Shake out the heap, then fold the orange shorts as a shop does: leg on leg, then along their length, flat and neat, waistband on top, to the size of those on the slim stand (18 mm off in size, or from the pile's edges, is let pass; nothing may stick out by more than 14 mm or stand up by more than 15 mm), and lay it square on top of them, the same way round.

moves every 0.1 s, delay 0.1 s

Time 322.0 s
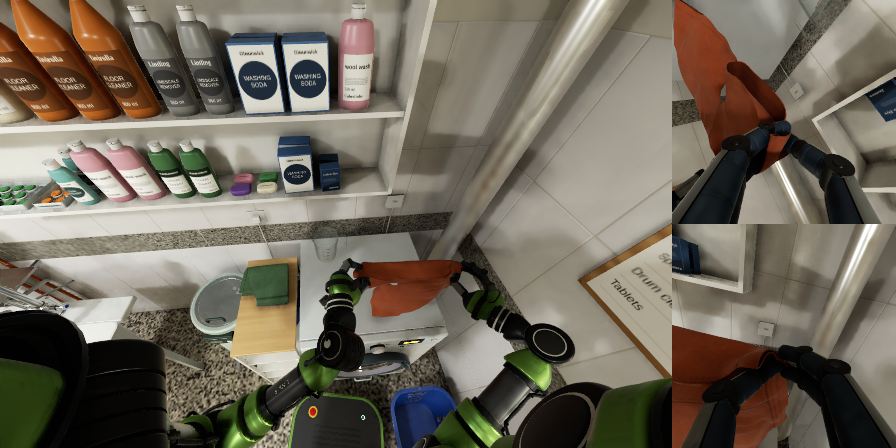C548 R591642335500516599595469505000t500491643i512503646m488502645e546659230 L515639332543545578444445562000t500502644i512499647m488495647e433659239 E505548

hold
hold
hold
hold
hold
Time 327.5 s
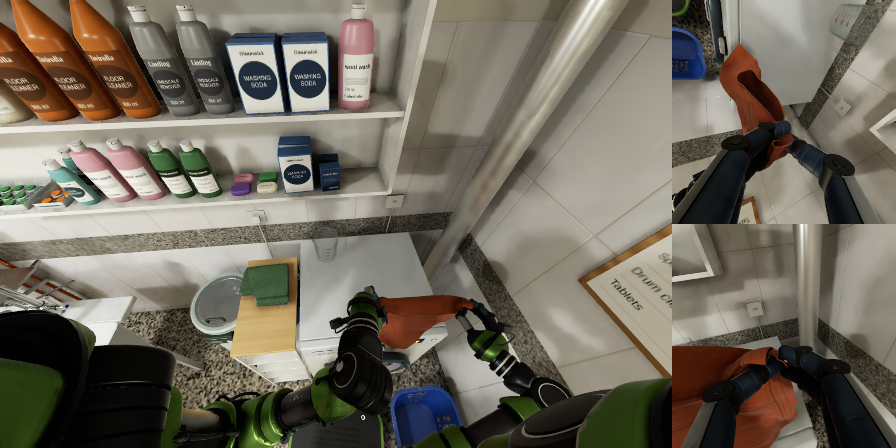C548 R597663315511526596599503488000t500491643i512502646m488502645e529655227 L525640308537575554474452584000t500501644i512499647m488494647e443660245 E505548

hold
hold
hold
hold
hold
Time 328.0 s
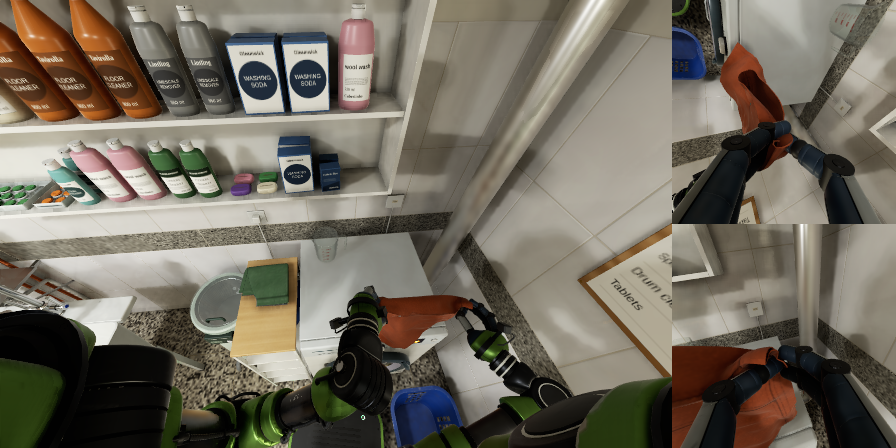C548 R597663315511526596599503488000t500491643i512502646m488502645e529655227 L525640308537575554474452584000t500501644i512499647m488494647e443660245 E505548

hold
hold
hold
hold
hold
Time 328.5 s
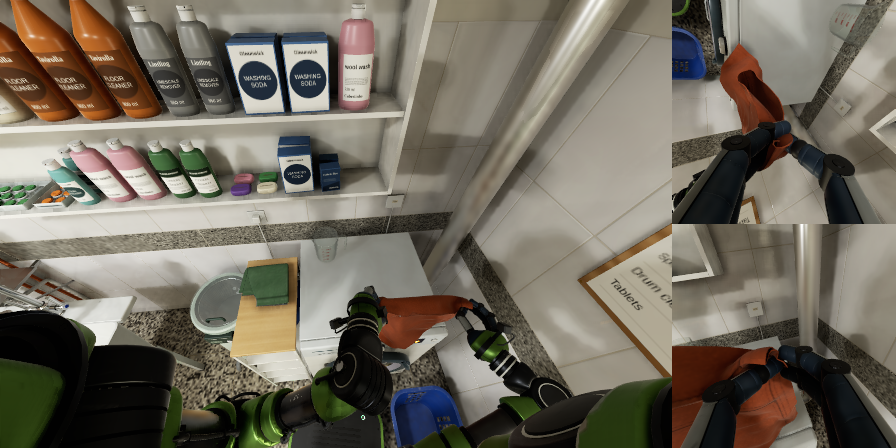C548 R597663315511526596599503488000t500491643i512502646m488502645e529655227 L525640308537575554474452584000t500501644i512499647m488494647e443660245 E505548

hold
hold
hold
hold
hold
R499499495 L498499494
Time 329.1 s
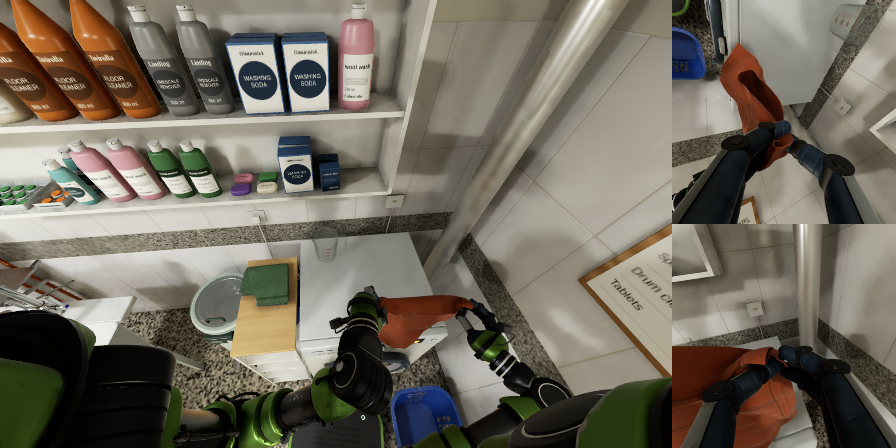C548 R597663315511526596599503488000t500491643i512502646m488502645e529655227 L525640308537575554474452584000t500501644i512499647m488494647e443660245 E505548

R499499490 L497499490
R499499486 L497499485
R499500484 L497500484
R498500483 L496500483
R499500483 L496499483
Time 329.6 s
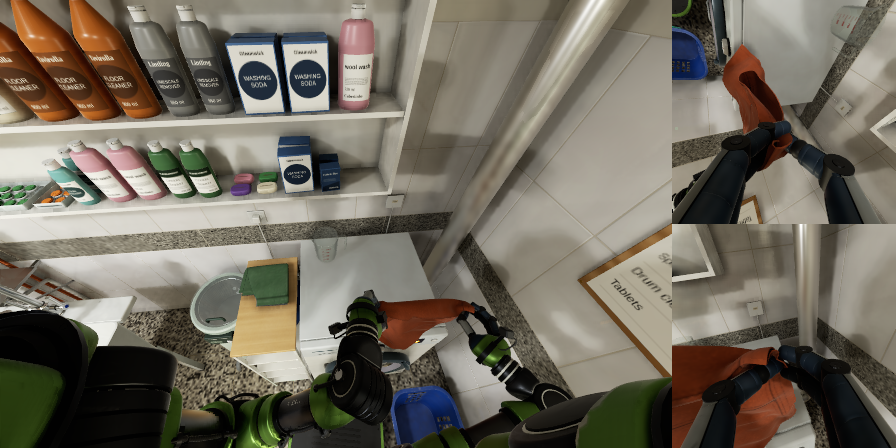C548 R597663311511526596599503488000t500491643i512502646m488502645e527655228 L524640304537575555474452584000t500501644i512499647m488494647e442660245 E505548

R499499484 L496499483
R499499485 L497499484
R499499489 L498500488
hold
hold
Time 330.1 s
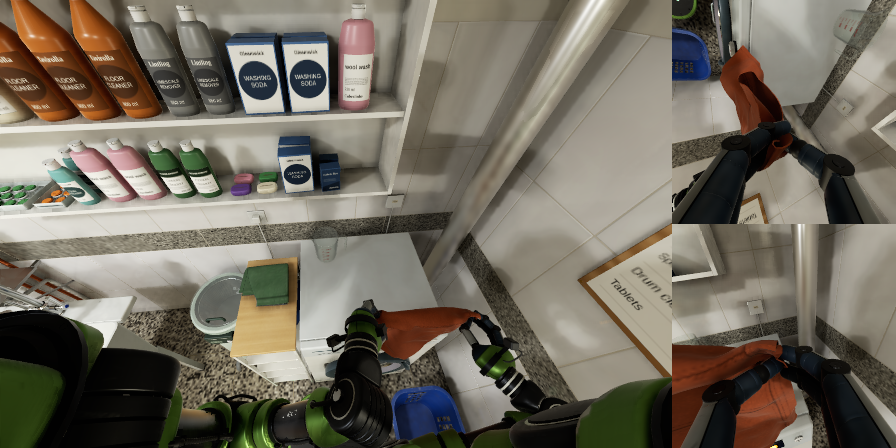C548 R597663306511526596599503488000t500491643i512503646m488502645e525654230 L523640299537575555473452584000t500501644i512499647m488494647e440659245 E505548

hold
L499499499
hold
hold
hold
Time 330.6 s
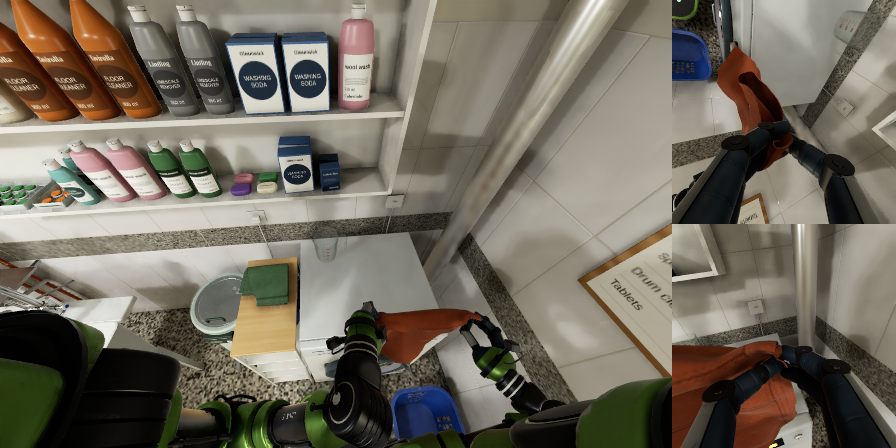C548 R597663306511526596599503488000t500491643i512503646m488502645e525654230 L523640298537575554474452584000t500501644i512499647m488494647e440659245 E505548

hold
hold
hold
hold
hold
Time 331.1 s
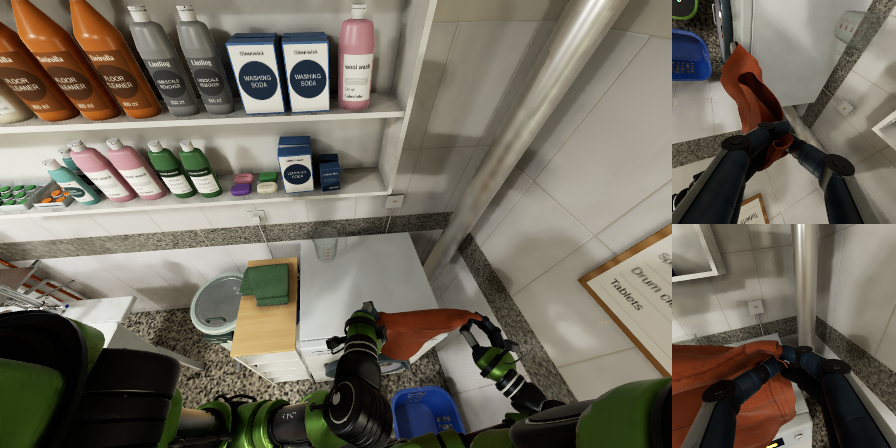C548 R597663306511526596599503488000t500491643i512503646m488502645e525654230 L523640298537575554474452584000t500501644i512499647m488494647e440659245 E505548

hold
hold
hold
hold
hold
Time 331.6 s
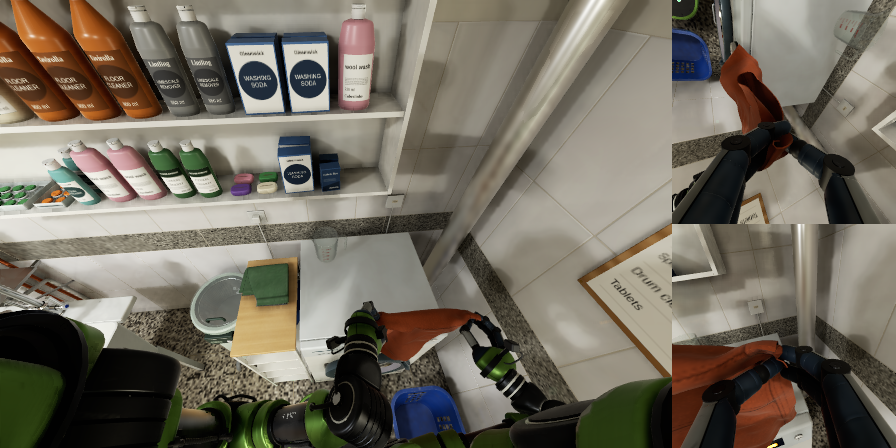C548 R597663306511526596599503488000t500491643i512503646m488502645e525654230 L523640298537575554474452584000t500501644i512499647m488494647e440659245 E505548

hold
hold
hold
hold
hold
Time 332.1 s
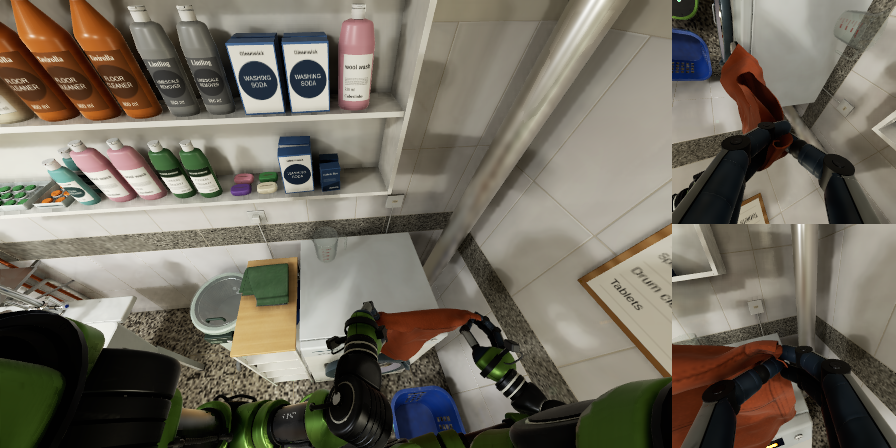C548 R597663306511526596599503488000t500491643i512503646m488502645e525654230 L523640298537575554474452584000t500501644i512499647m488494647e440659245 E505548

hold
hold
hold
hold
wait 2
R499503499 L499503499
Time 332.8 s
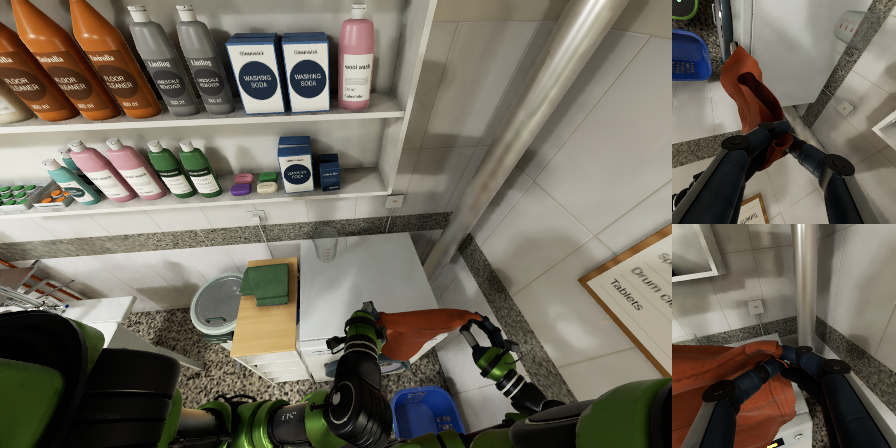C548 R597663306511526596599503488000t500491643i512503646m488502645e525654230 L523640298537575554474452584000t500501644i512499647m488494647e440659245 E505548

R499510499e501509500 L499510499e499508500
R500519499e501518500 L499519499e499518500
R500528499e501527500 L499528499e499526500
R500535499e501530500 L499535499e496529500
R500534500e501530500 L500534499e497530500
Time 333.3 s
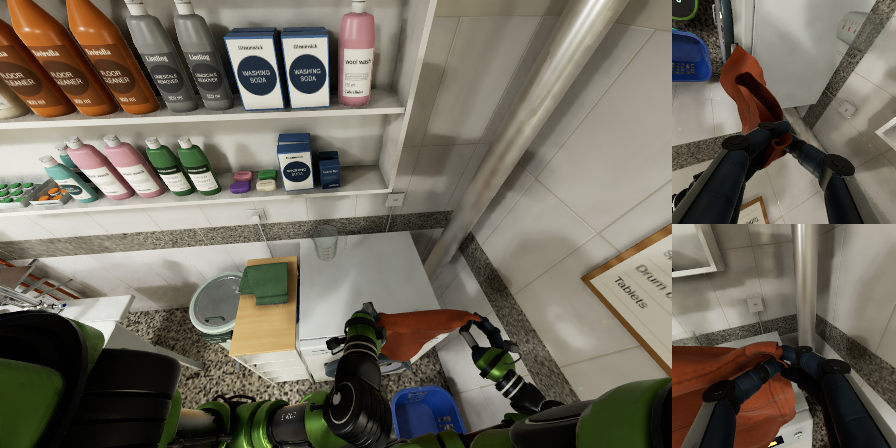C548 R597664306511526596599503488000t500491643i512503646m488502645e525656230 L523641298537575554474452584000t500501644i512499647m488494647e439661245 E505548

R499532500e501530500 L499532499e499530500
R499530499e501530500 L499530499e500530500
R499530499e501530500 L499529499e501530500
R500527499e501530500 L499526499e503530500
R500519499e501526500 L499519499e506526501
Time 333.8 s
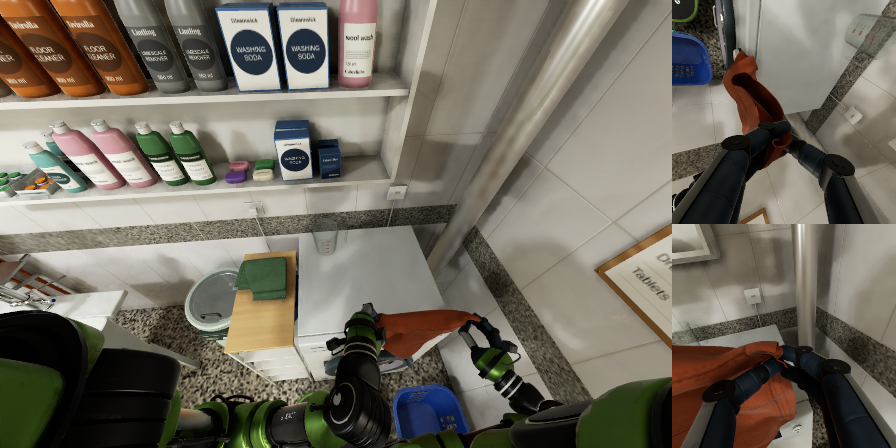C548 R597665306511526596599503488000t500491643i512503646m488502645e525655230 L523642298537575554474452584000t500501644i512499647m488494647e438661245 E505548

hold
hold
hold
L499500499
hold
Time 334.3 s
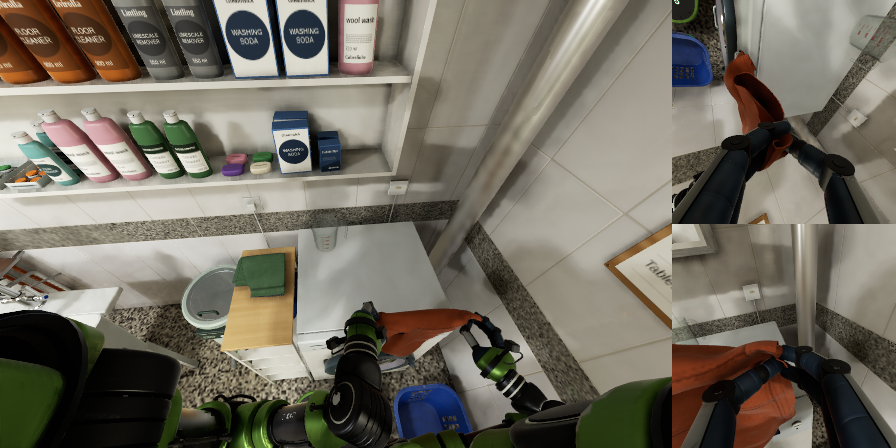C548 R597663305511526596599503488000t500491643i512503646m488502645e525654230 L523640298537575554473452584000t500501644i512499647m488494647e440659245 E505548

hold
hold
hold
hold
hold
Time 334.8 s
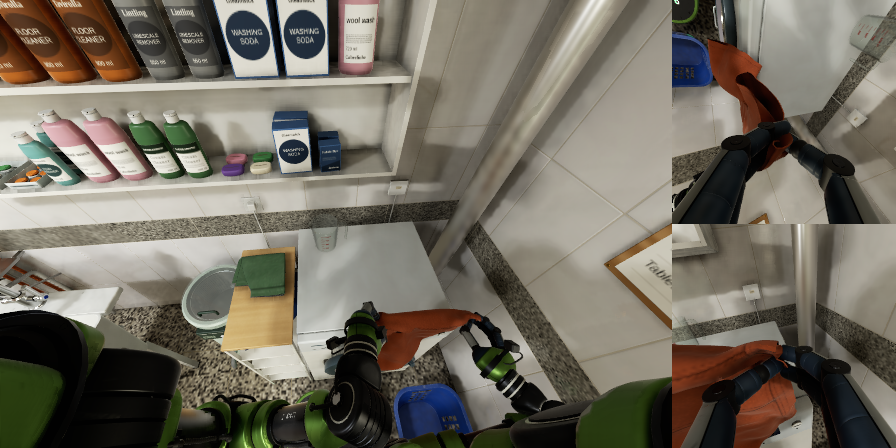C548 R597663305511526596599503488000t500491643i512503646m488502645e525654230 L523640298537575554474452584000t500501644i512499647m488494647e440659245 E505548

hold
hold
hold
hold
hold
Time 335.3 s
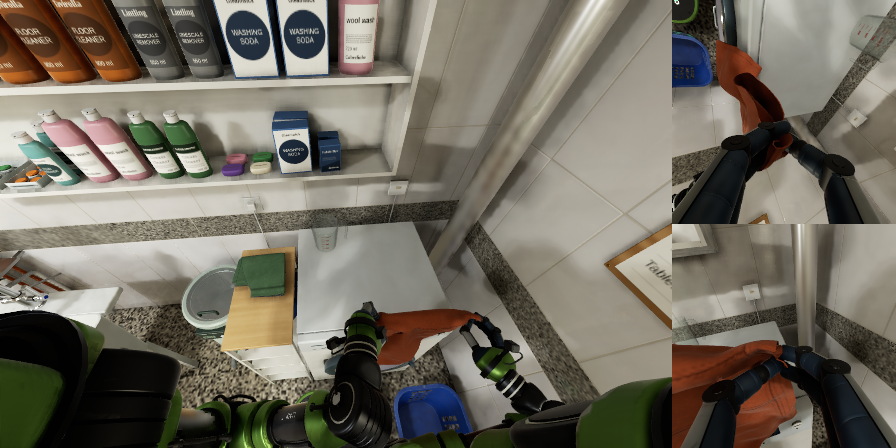C548 R597663305511526596599503488000t500491643i512503646m488502645e525654230 L523640298537575554474452584000t500501644i512499647m488494647e440659245 E505548

hold
hold
hold
hold
hold
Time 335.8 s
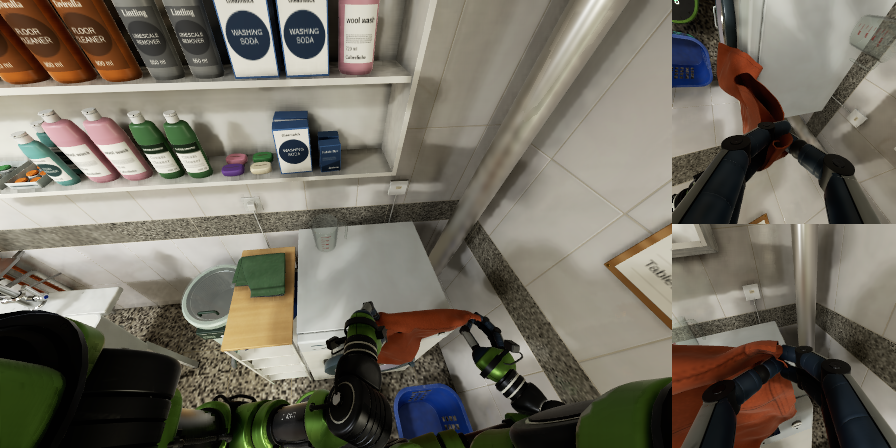C548 R597663305511526596599503488000t500491643i512503646m488502645e525654230 L523640298537575554474452584000t500501644i512499647m488494647e440659245 E505548

hold
hold
hold
hold
hold
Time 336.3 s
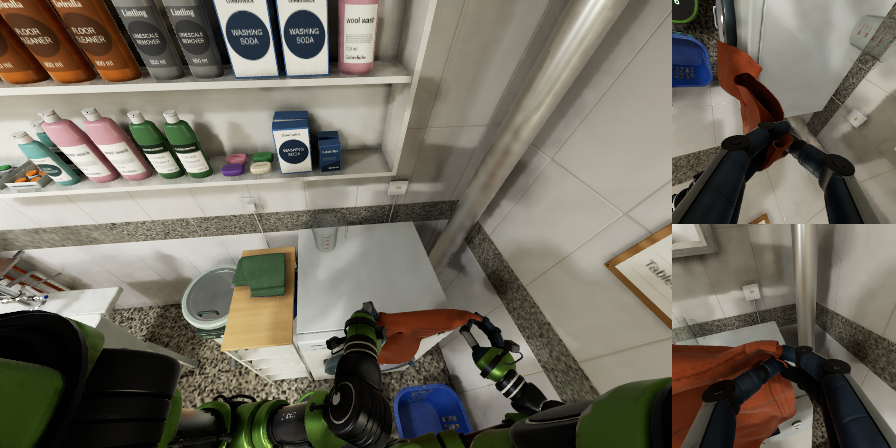C548 R597663305511526596599503488000t500491643i512503646m488502645e525654230 L523640298537575554474452584000t500501644i512499647m488494647e440659245 E505548

hold
hold
hold
hold
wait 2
R499501509498500500500 L499501509500500501500
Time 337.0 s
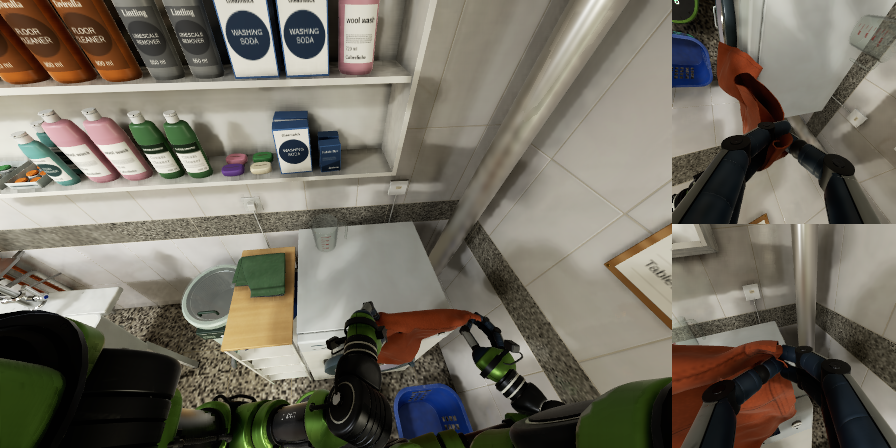C548 R597663305511526596599503488000t500491643i512503646m488502645e525654230 L523640298537575554474452584000t500501644i512499647m488494647e440659245 E505548

R498503519497500500500 L499502518499500503500
R498504527496499500500 L498504527499499504500
R498504531496499500500 L498504530499499504500
R498504531496500501500 L498504532500499504500
R498504532496500501500 L497504531500499503500
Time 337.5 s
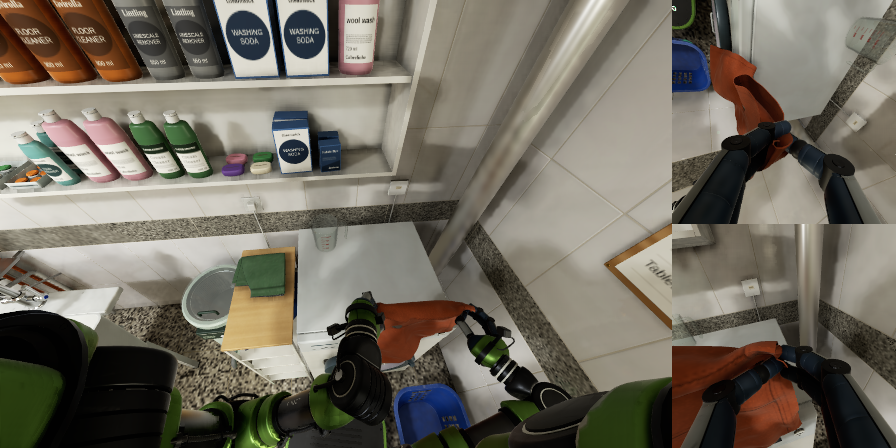C548 R596665315510530595599503489000t500491643i512503646m488502645e529655226 L523642307533578554475452584000t500501644i512499647m488494647e443660245 E505548

R498505531496500501500 L497505531500499503500
R498504531496500500500 L497505531499499504500
R498504531496500500500 L497504531499499504500m500527484
R498504531495500500500 L498504531499499504500
R498507530495500501500 L498507530499500504500
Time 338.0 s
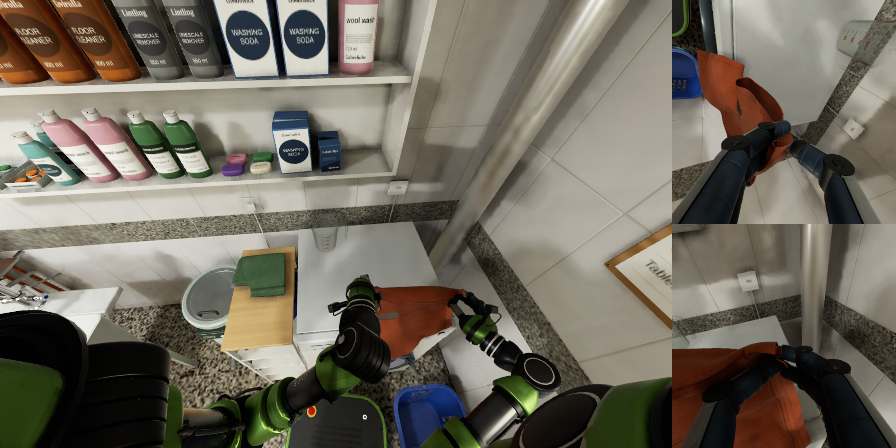C548 R596667327510536593599503489000t500491643i512502646m488502645e537657225 L522644319528580553477452585000t500501644i512499647m488494647e447660247 E505548

R498510529494499501500 L498510530499500503500
R498513527494499501500 L498512529499500503500
R498513527494499500500 L498513528498500503500
R498514526494499500500 L498513528498501504500
R498513527494499500500 L498513528498501504500
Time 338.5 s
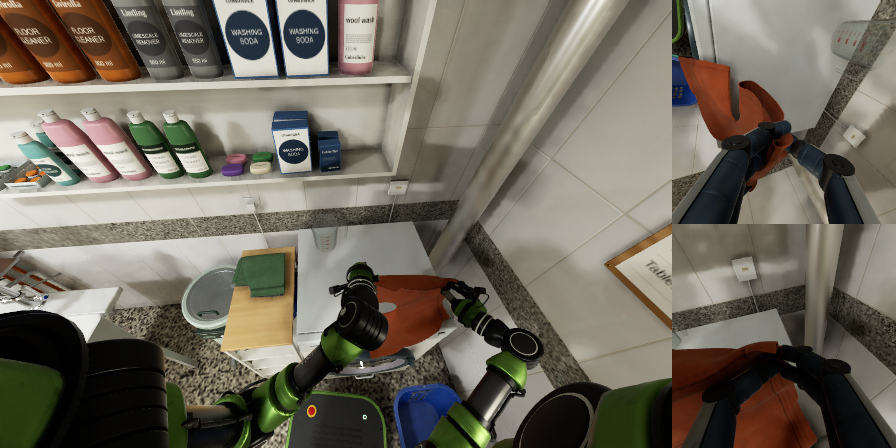C548 R595671337508543590599503489000t500491643i512502646m488502645e543658227 L521648330525582551479453586000t500501644i512499647m488494647e450659249 E505548

R498514527493498501500 L498514528498501504500
R499513527493498501500 L498513528498500503500
R499513527493499501500 L497513528498500503500
R498513526494499501500 L497514528498500503500
R498514526494498500500 L497514528498501503500
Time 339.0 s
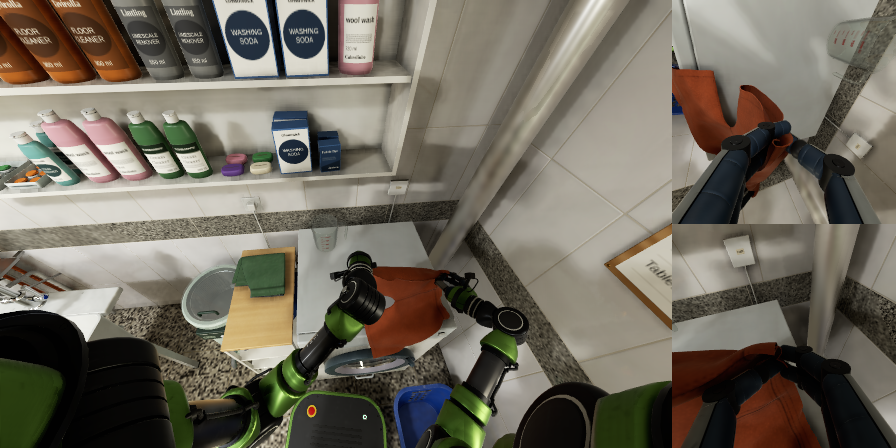C548 R594677349506552585600503491000t500491643i512502646m488502645e552660234 L520654342521585548482455588000t500501644i512499647m488494647e454659253 E505548

R498514526494497500500 L497516528498501503500
R498515525493497500500 L497516528499501503500
R498514524493497500500 L497516527499501503500
R498510517 L497512520
R498506510
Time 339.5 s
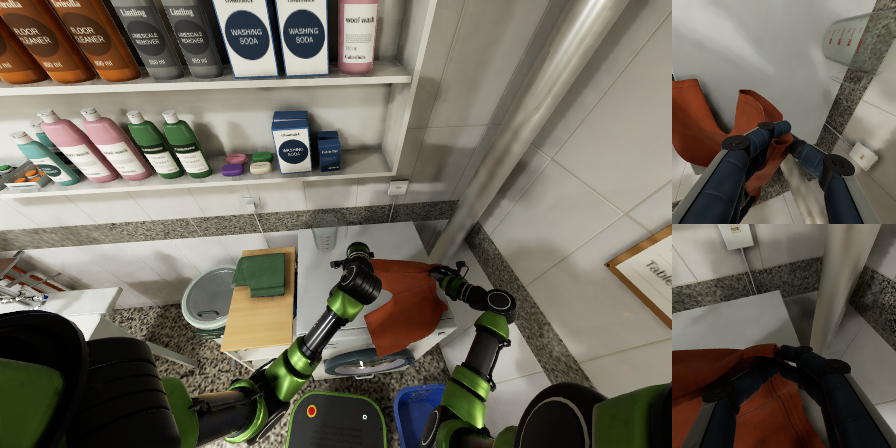C548 R594683358503559581600503494000t500491643i512502646m488502645e559659242 L520661352518587545485457589000t500501644i512499647m488494647e457658257 E505548

hold
hold
hold
hold
hold
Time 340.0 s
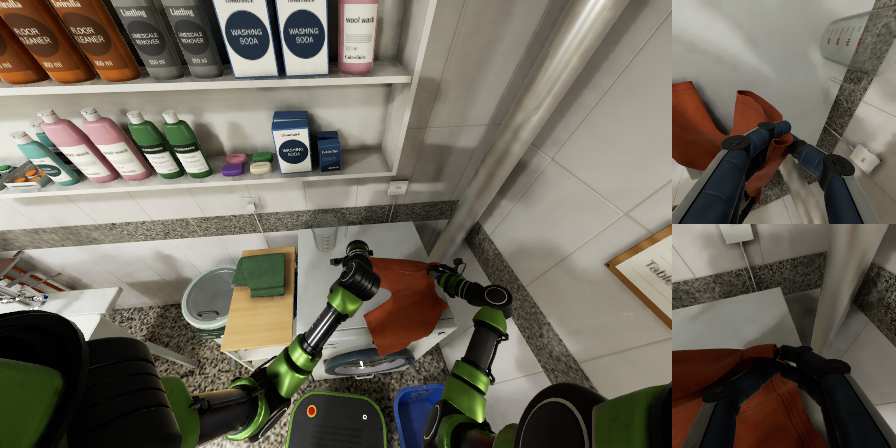C548 R594684359503559581600503495000t500491643i512502646m488502645e559659243 L519661354518587546485457589000t500501644i512499647m488494647e457658258 E505548

hold
hold
R499499499
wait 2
R498504507498499500500 L498505508500500501500
R498509515495498500500 L497510517499500502500
R497513522494497500500 L497515525499500503500
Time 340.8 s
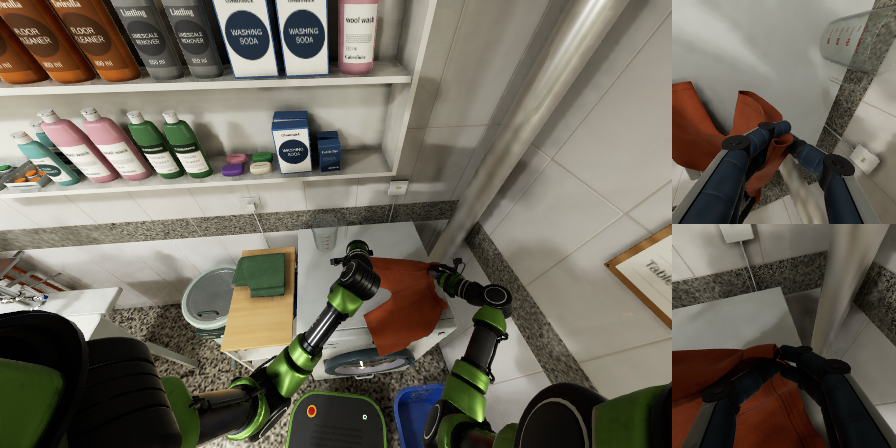C548 R594685361502560580600503495000t500491643i512502646m488502645e561659245 L519662356517587545485457589000t500501644i512499647m488494647e458658259 E505548

R497515525493497500500 L497517528499501503500
R498516526493497500500 L497518528499501503500
R498515525493497500500 L497517528499501503500
R498514523492497500500 L496517527499501503500
R498513522492497500500 L497517527499500503500
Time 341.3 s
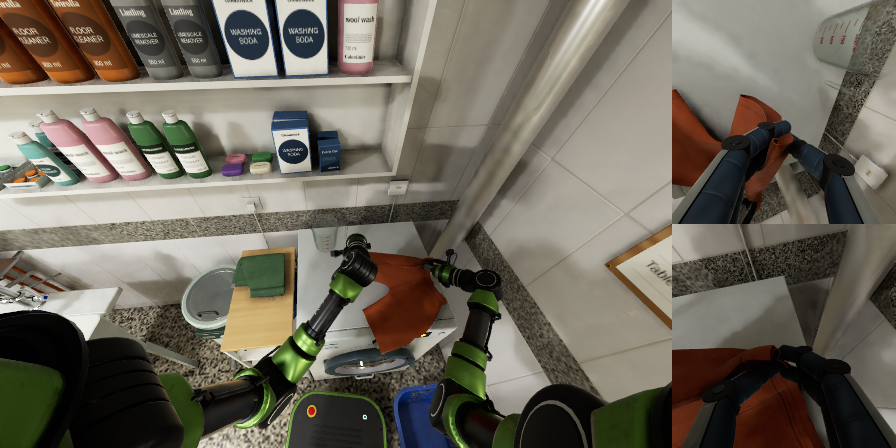C548 R593692370499568574600502499000t500491643i512502646m488502645e566657255 L518669366514589544488458590000t500501644i512499647m488494647e460656264 E505548

R498512521492497500500 L497518526
R498512521492497500500 L497518526499500502500
R498511521492497500500 L497518526499500502500
R498511521492496499500 L497518526499500502500
R499511521492496499500 L497518527500500503500
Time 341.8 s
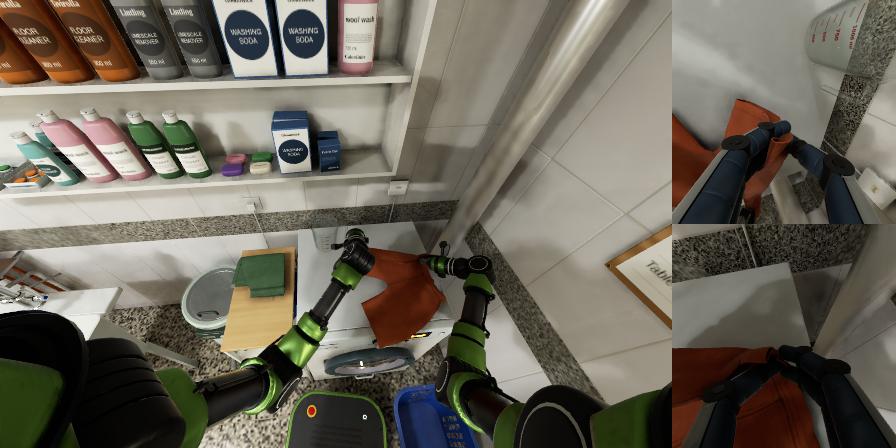C548 R592697379496575566600503503000t500491643i512502646m488502645e571653266 L518677377511590542489459591000t500501644i512499647m488494647e463654270 E505548

R499512520492497499500 L497518527
R498512520492497500500 L497517527500500502500
R498511519493497500500 L497516525499500502500
R499507514 L497511518
hold
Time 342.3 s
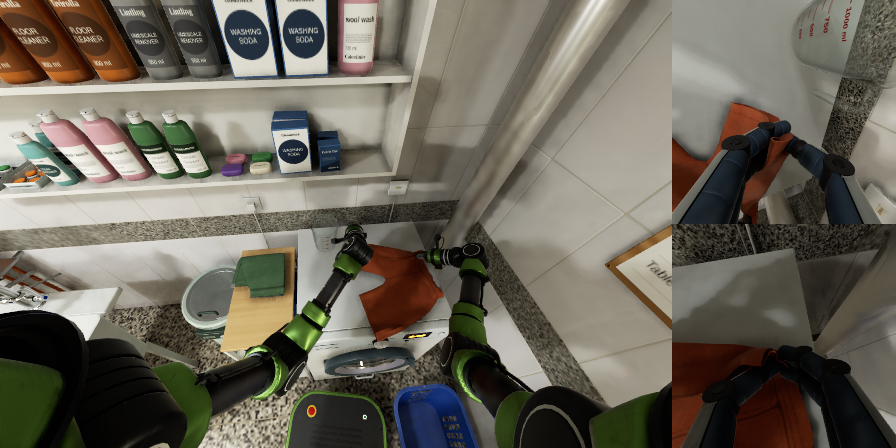C548 R592702386494581558600503507000t500491643i512502646m488502645e575648278 L517684387508591541491460591000t500501644i512499647m488494647e466651276 E505548

L498502503
hold
hold
hold
hold
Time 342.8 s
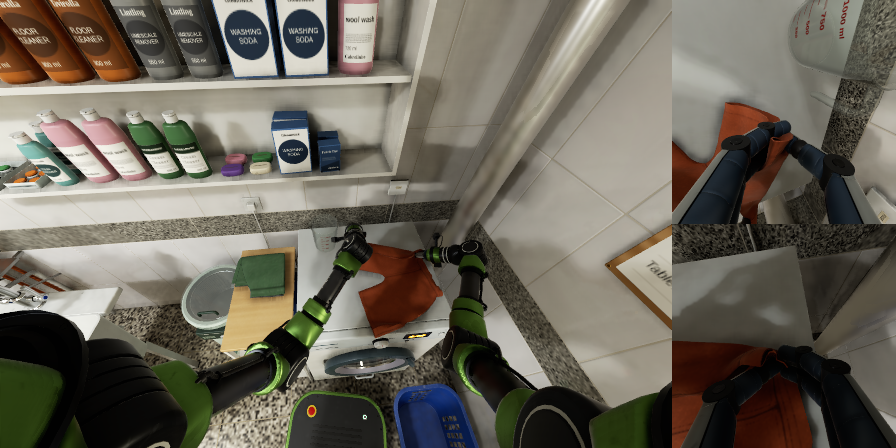C548 R592702387493582557600503508000t500491643i512502646m488502645e575647279 L516684388508591541491460591000t500501644i512499647m488494647e466651277 E505548

R499499500
L499498499
Re500506502 Le501506502
R499498499e500512501 Le502511503
Re500519501 Le502517504
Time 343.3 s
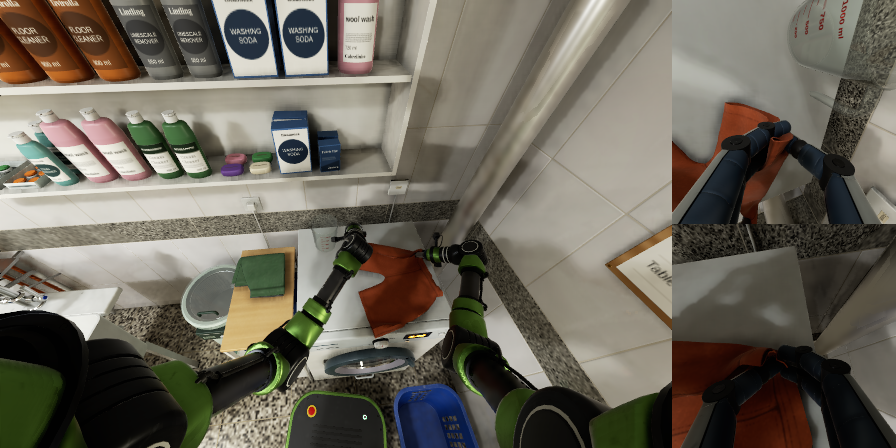C548 R592702387493582557600503508000t500491643i512502646m488502645e575646279 L516684388508591541491460591000t500501644i512499647m488494647e466651277 E505548

Re500522501 Le503520505
Re500525501 Le503522505
Re500526502 Le504523506
Re501525502 Le504523506
Re501524503 L499499499e504522506
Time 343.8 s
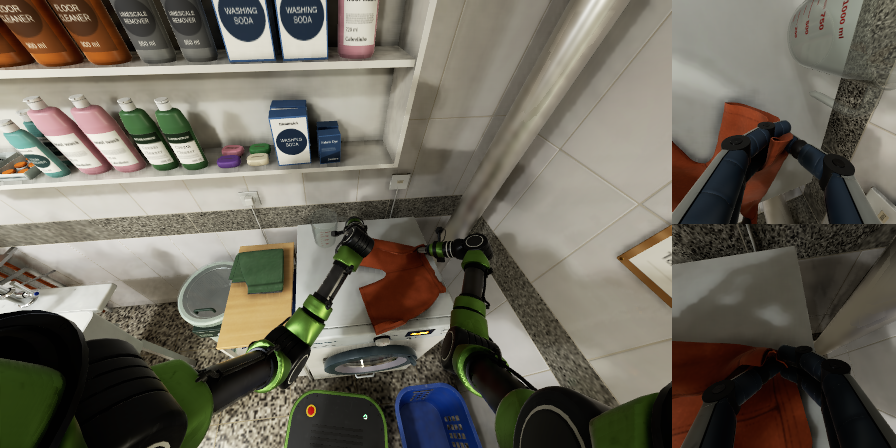C548 R592693387493582557600502508000t500491643i512502646m488502645e575646279 L517675388508591541491460591000t500501644i512499647m488494647e467650278 E505548

R499499499e501520503 Le504519506
Re501516503 Le503515505
L499500499
hold
hold
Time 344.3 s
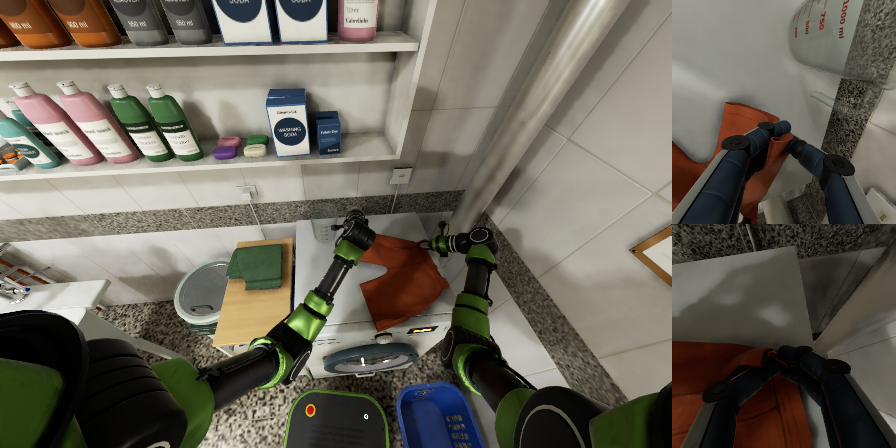C548 R592686387493582557600503508000t500491643i512502646m488502645e575647279 L517668388508591541491460591000t500501644i512499647m488494647e468649280 E505548

L499499499
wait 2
R498500501495502501500
R498502503490504502500
R498502505486506502500
R498503505484507503500
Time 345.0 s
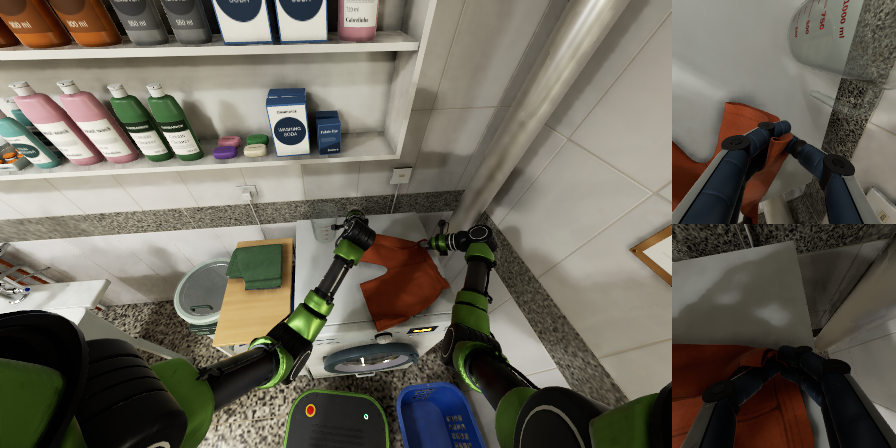C548 R592686388494585553600504506000t500491643i512502646m488502645e576646280 L517667388508591541491460591000t500501644i512499647m488494647e468650280 E505548

R498503505484508503500
R497503505483508503500
R498503505484507503500
R498503505484507503500
R498503505484507504500
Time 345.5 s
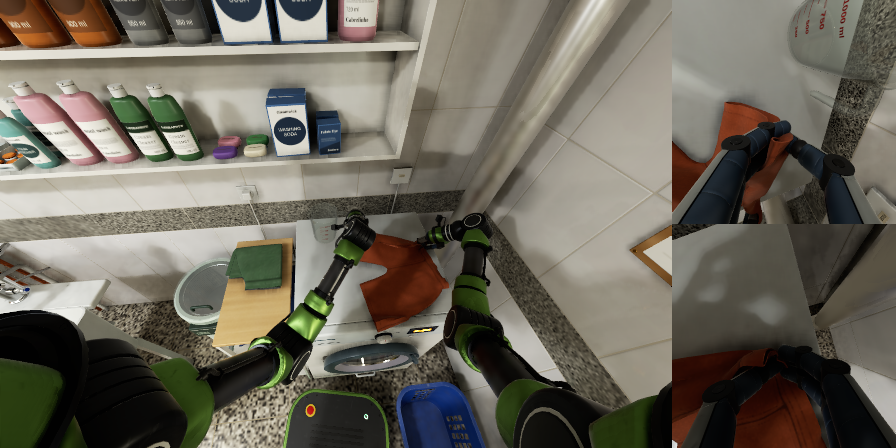C548 R591688390494594534600508495000t500491643i512502646m488502645e577640289 L517667388508591541491460591000t500501644i512499647m488494647e468650280 E505548

R498503505484508503500
R498503506484508503500
R498503506484507503500
R498503506484507504500 L498499499
R498503505485507503500
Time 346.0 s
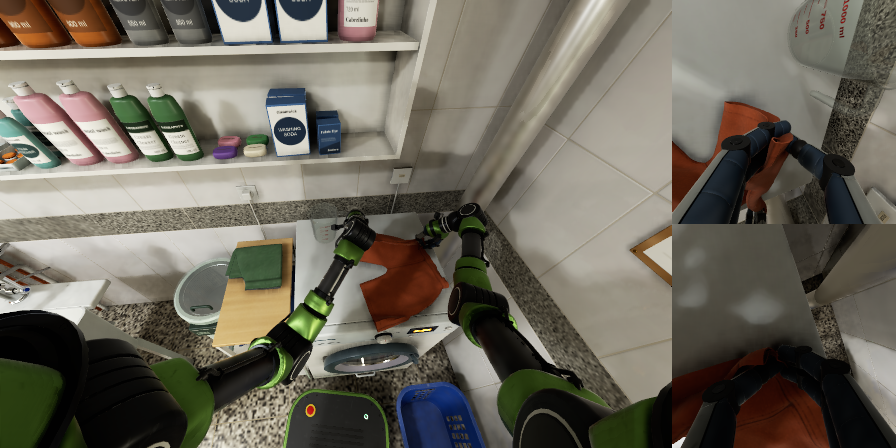C548 R591690392492599514598510483000t500491643i512502646m488502645e580631299 L517667388508591541491460591000t500501644i512499647m488494647e468650280 E505548

R498502503489505502500
hold
hold
R499498498499501500500
hold
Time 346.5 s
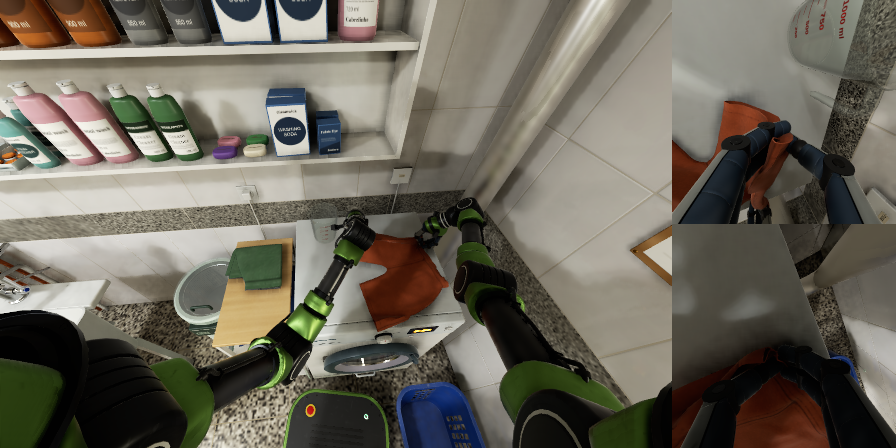C548 R591691393490599502597510476000t500491643i512502646m488502645e582620308 L516667388508591541491460591000t500501644i512499647m488494647e468650280 E505548

hold
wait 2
R498499499500501500500t500522487i500482489m500484490
R498499499500502499500t500505496i500500497m500501497
R498499499500503499500t500487501i500519500m500519501
R498499499500503499500t500481503i500524501m500524502
